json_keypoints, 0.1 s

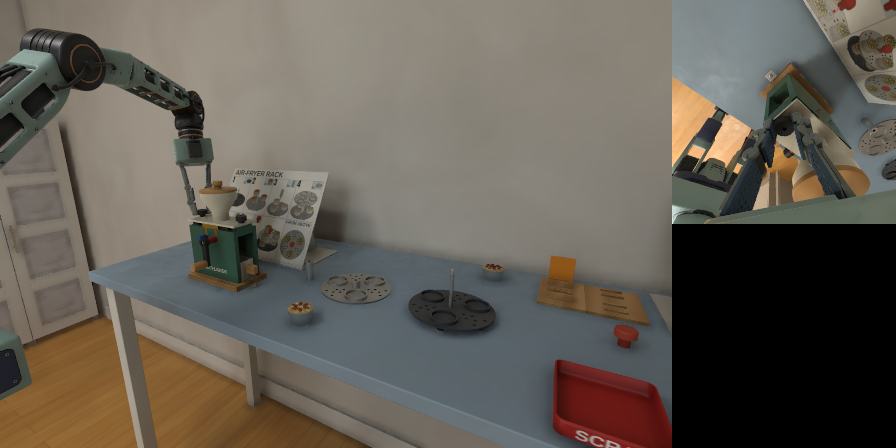R 584 67 192, -15 -20 -97, 82 -57 0, 25. Base. Camera -80 -693 373, 86 45 -25, 46 -89 -2
{"arm": {"points": [601.8, 91.7, 308.3, 565.8, 80.1, 192.2, 603.1, 54.4, 192.0]}, "base": [0.0, 0.0, 0.000]}

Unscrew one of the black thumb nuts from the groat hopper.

{"arm": {"points": [584.4, 96.6, 309.3, 562.2, 68.4, 193.2, 600.4, 65.0, 193.0]}, "base": [-0.1, -0.1, 0.000]}
